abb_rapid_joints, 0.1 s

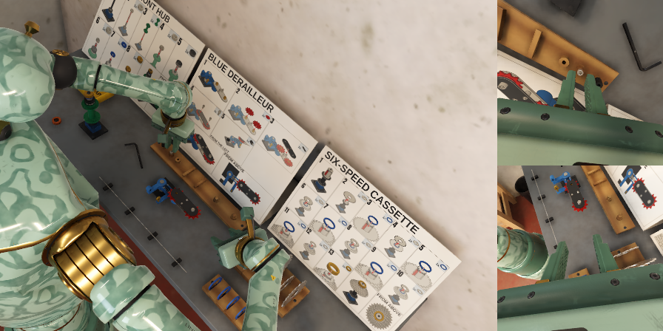R joints 21 71 -40 116 -94 57 -72, 367 -236 170, 15 69 -71, 98 -21 1, 38. L joints 59 18 -75 68 89 -97 96, 502 117 55, 0 0 -100, -31 95 0, 16. Torso joints 456. Base. Camera -140 -610 1314, 49 34 -80, 71 -69 14
T_ROB_R: MoveAbsJ [20.9,70.8,-40.2,115.7,-94.3,57.2,-72.3], vmax, fine, tool0;
T_ROB_R: g_MoveTo 38.4;
T_ROB_L: MoveAbsJ [59.0,17.7,-75.3,67.5,88.8,-97.4,95.7], vmax, fine, tool0;
T_ROB_L: g_MoveTo 15.5;
Set_torso [455.9];
Set_base [0.0,0.0,0.0];

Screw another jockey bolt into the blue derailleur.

T_ROB_L: MoveAbsJ [57.7,16.7,-75.4,64.9,86.8,-94.8,93.4], vmax, fine, tool0;
